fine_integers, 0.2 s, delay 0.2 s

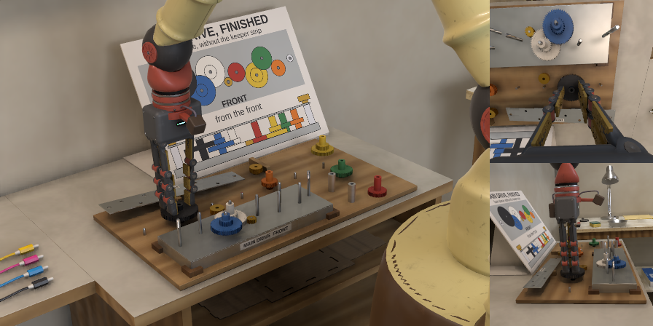R 650 -73 61, 0 0 -100, 30 95 0, 31. Camera -222 885 732, 54 -72 -43, -81 -59 -3
64980,-7252,6149,4728,31034,57,3142

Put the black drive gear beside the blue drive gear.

64950,-7255,5864,4720,31026,56,43
